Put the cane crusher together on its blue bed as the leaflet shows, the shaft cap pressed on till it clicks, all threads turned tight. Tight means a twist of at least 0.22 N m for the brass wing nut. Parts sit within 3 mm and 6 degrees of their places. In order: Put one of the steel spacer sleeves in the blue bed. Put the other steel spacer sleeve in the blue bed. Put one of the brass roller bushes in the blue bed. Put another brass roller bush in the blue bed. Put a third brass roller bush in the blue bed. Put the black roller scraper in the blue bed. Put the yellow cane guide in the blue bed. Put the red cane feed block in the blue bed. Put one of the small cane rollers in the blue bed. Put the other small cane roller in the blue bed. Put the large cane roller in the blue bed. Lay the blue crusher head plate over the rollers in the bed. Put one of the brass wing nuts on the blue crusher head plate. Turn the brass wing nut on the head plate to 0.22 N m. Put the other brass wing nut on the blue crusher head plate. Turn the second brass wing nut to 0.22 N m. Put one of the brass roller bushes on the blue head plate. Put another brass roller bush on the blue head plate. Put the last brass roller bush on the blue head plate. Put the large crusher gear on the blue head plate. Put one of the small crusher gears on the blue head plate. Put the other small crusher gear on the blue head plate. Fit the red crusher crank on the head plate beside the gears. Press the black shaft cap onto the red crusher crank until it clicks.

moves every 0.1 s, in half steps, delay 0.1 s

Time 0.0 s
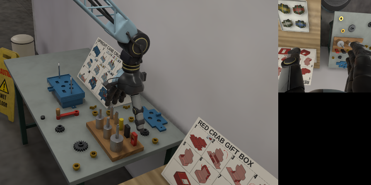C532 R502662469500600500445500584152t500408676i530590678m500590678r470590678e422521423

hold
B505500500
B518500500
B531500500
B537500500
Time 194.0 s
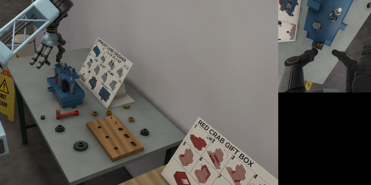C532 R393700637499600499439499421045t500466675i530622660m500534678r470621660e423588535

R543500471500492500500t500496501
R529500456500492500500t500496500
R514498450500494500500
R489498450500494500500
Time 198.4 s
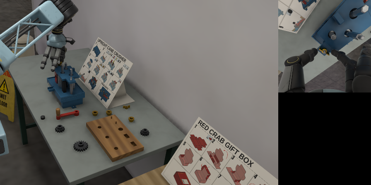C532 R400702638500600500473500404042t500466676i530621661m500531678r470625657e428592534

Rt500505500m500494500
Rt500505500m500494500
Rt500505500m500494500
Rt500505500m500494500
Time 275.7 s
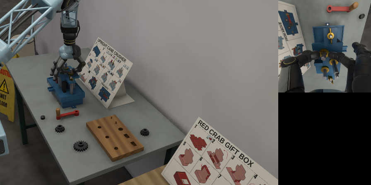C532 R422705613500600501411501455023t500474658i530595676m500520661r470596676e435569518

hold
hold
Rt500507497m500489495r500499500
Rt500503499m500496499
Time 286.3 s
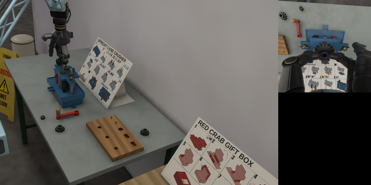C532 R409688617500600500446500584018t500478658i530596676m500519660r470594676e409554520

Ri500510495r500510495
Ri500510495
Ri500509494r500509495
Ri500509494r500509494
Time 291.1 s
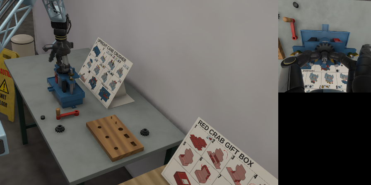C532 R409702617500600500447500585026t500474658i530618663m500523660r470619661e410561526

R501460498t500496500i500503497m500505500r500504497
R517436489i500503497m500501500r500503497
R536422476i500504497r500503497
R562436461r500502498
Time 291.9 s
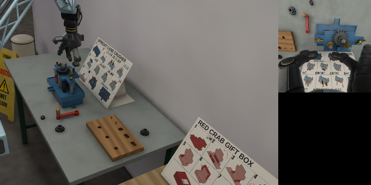C532 R428687605500600500447500585038t500469658i530621660m500529660r470625657e417549513

R593520444
R591528443i500503497
R592530446
R590534445
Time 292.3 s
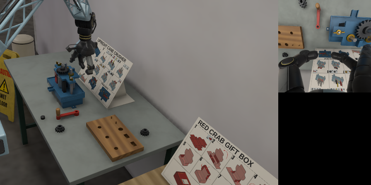C532 R447691594500600500446500584038t500469658i530621660m500529660r470625657e427549506

R590536445i500505496
R588538444
R589538446i500502498
R588540448
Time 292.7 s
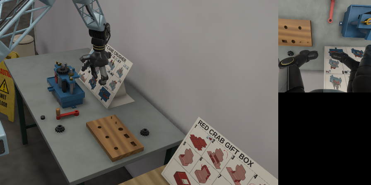C532 R465699583500600500447500585038t500469658i530625657m500529660r470625657e437551501

R586542447
R586544447
R586544447
R585546446
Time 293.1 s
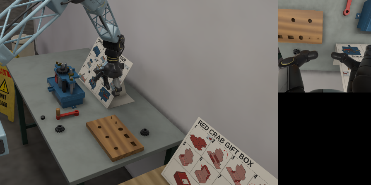C532 R483707573500600500447500585038t500469658i530625657m500529660r470625657e447557497

R584548448
R585548449
R585550449
R584552448
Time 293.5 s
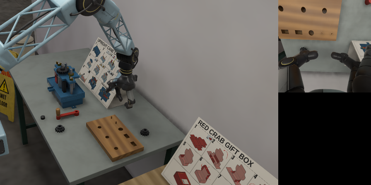C532 R501717562500600500447500585038t500469658i530625657m500529660r470625657e458565492

R581554449
R580556450
R576558453
R569556458
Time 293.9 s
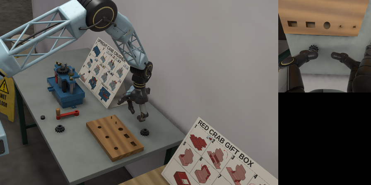C532 R517729552500600500447500585038t500469658i530625657m500529660r470625657e468575487

R558552466
R539542476
R524532486
R510518494
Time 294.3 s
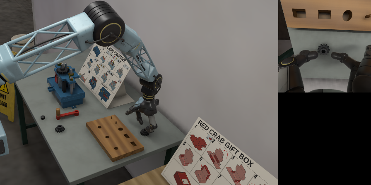C532 R528739546500600500447500585038t500469658i530625657m500529660r470625657e476586483

hold
R500500500500500500500
hold
hold
R500500500500514500500t500502500m500498500
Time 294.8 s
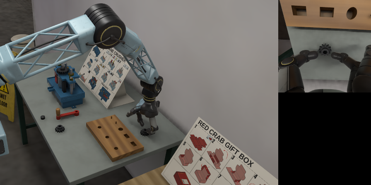C532 R529740545500600500447500585038t500469658i530625657m500529660r470625657e477588483

R499502502500528500500m500498499r500500501
R498506504500536500500t500504499i500496504m500493498r500496504
R498510504500536500500t500499500i500500499m500499500r500500501
R500512504500536500500t500503499i500498502m500495499r500498502
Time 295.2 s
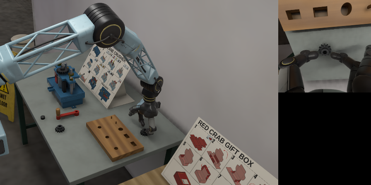C532 R529741545500600500461500592033t500470658i530624657m500527659r470624657e476588485

R502514501500536500500t500500501i500502498m500502501r500502498
R499518502500536500500t500501500r500501499
R500518500501534498500
R500512500501522498500i500503497r500503497
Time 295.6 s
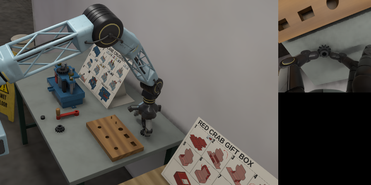C532 R529744546499600500486500599031t500471658i530623659m500525659r470622659e474590489

hold
R500500500
hold
Rm500500501
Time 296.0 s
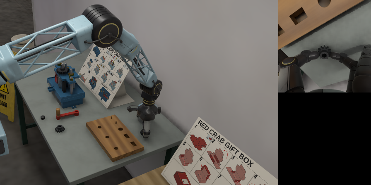C532 R529745546500600500496500600032t500472658i530622659m500526660r470622659e474590490

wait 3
R499502502
Rm500501501
hold
hold
Rt500503500i500502498m500497500r500503498
R501502498t500507500m500493500
Rt500510500m500490500
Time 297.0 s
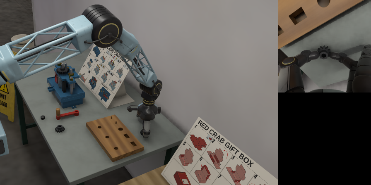C532 R529745546500600500496500600029t500472658i530622659m500525660r470623658e474591490

Rt500501500m500498500r500501499
Rt500502498i500500499m500496497r500495504
Rt500504496i500496503m500491494r500493506
Rt500506496i500493505m500490494r500493506
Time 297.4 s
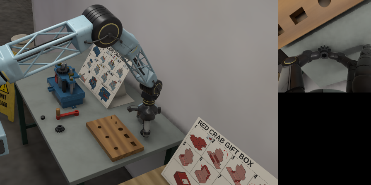C532 R529746546500600500496500600020t500476657i530619662m500520659r470622659e474591490

Rt500508497i500494505m500489495r500492506
Ri500496503m500489496r500492506
Rt500507498i500498501r500492506
Rt500507498r500492505
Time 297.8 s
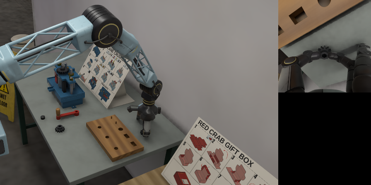C532 R529746546500600500496500600018t500478656i530610669m500519659r470613666e474591490

Rr500492505
R500498500i500496503m500488495r500492505
R500486500i500494503r500492505
R497468501
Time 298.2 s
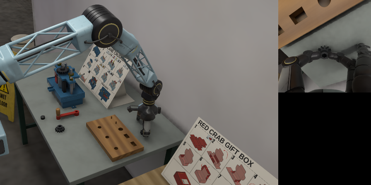C532 R529745546500600500496500600018t500478657i530608670m500519659r470604672e474591490

R494438503499502502500i500501499r500497502
R489412508499504502500
R482396515500506500500
R471392520500510500500r500501499
